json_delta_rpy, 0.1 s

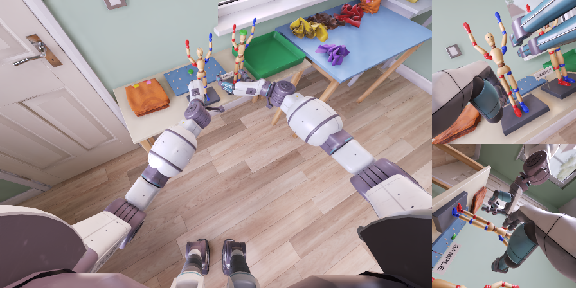R 783 -64 944, 88 47 -6, -46 88 9, 100, tips 22 -2 153, 34 118 154, 9 118 154. L 765 83 845, 59 -1 -81, -78 -28 -56, 0, tips 30 -54 100, 26 -60 154, 8 -54 93. Base. Camera 111 1 1516, 47 0 -88, 1 -100 0

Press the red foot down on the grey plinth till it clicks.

{"left": {"position": {"x": 5.2, "y": -1.7, "z": -11.3}, "rotation": {"roll": -0.1, "pitch": -0.1, "yaw": 0.3}}}
